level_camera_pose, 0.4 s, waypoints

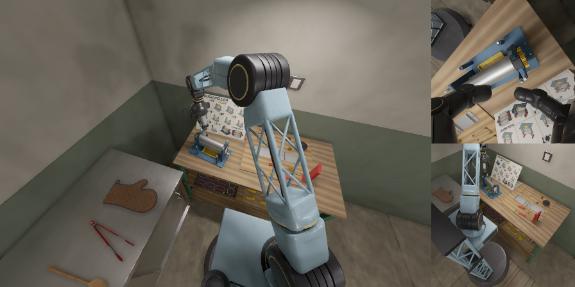R -80 665 667, 6 99 -13, -43 14 89, 34, tips 0 -30 158, 30 117 163, 0 27 160, -30 116 163. Base. Head 17 52. Camera 1774, 1 79 62, 100 -1 0
R480666417506599487457514589034t500500500i500500500m500500500r500500500 B500500500 E500500

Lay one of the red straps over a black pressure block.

R502667407496599488529512595035t500499500i500507494r500509494 E499500
